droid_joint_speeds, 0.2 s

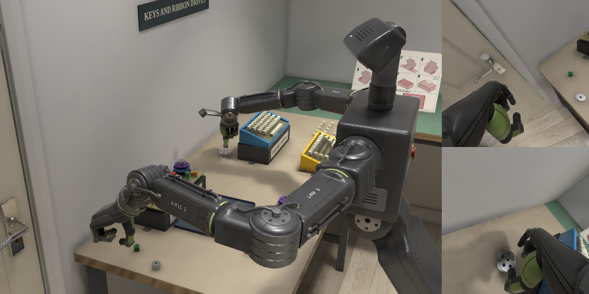R joints 79 37 -94 50 53 -71 88, 640 -440 864, -1 1 -100, 43 -90 -1, 31, tips 16 15 108, 16 79 108, 6 44 74, -10 40 66, -21 39 59. L joints 83 79 -78 92 80 -58 16, 517 467 1002, 1 -1 -100, -100 -2 0, 8, tips 17 -30 107, 18 -64 108, 6 -43 74, -10 -40 66, -21 -39 60. Torso joints 424. Base. Camera -98 1248 1687, 37 -83 -41, -91 -41 0

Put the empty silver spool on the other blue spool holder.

[-0.11, -0.09, 0.02, -0.20, -0.02, 0.11, 0.01, 0.67, 0.000, 0.000, 0.000, 0.000, 0.000, 0.000, 0.000, 0.000, 0.000, 0.000, 0.000, 0.000, 0.000, 0.000, 0.000, 0.00, 0.00, 0.00, 0.00, 0.00, 0.00, 0.00, 0.91, 0.000, 0.000, 0.000, 0.000, 0.000, 0.000, 0.000, 0.000, 0.000, 0.000, 0.000, 0.000, 0.000, 0.000, 0.000, 0.000, 0.000, 0.000, 0.00]
